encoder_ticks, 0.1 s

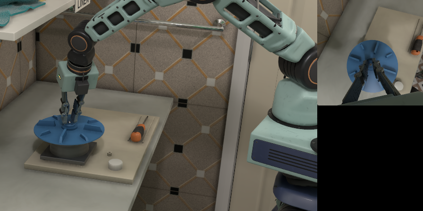R joints -50 51 -39 90 18 36 47, 624 162 137, 32 -21 -92, -57 -82 -1, 17. Torso joints 424. Base. Camera -206 1276 752, 41 -83 -38, -88 -47 7
1483,2630,1603,3067,2250,2452,2585,17,424,0,0,2048

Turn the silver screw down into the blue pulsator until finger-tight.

1622,2541,1770,3144,2206,2326,2270,17,423,0,0,2048
